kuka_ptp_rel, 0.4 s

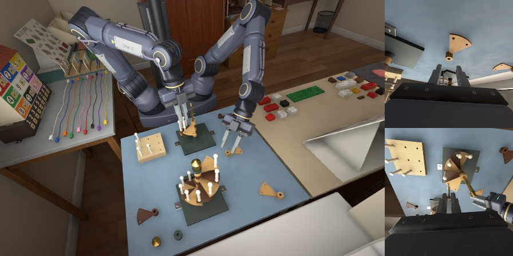R joints -23 22 14 91 -27 73 34, 443 -45 920, 16 3 -99, -17 99 0, 9. L joints 12 33 22 99 -2 30 -56, 545 95 792, 32 -51 -80, 85 53 0, 36. Torso joints 329. Base. Camera 919 -126 1363, -67 16 -72, 32 94 -9

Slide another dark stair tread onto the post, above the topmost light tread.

R: GRIP(0.0)
L: PTP_REL {A1 0.12, A2 0.17, A3 0.01, A4 0.00, A5 -0.02, A6 -0.13, A7 -0.13}
